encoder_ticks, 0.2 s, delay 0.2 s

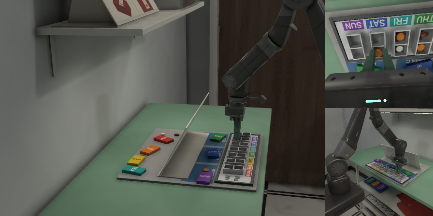R joints 13 39 97 0 43 -13, 484 -163 46, 1 0 -100, 0 100 0, 17. Torso joints 441. Base. Camera 350 1448 645, 24 -93 -29, -97 -24 -3
2193,2496,3151,2049,2540,1904,17,441,0,0,2048

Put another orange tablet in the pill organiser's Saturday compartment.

2193,2497,3152,2049,2539,1905,33,441,0,0,2048
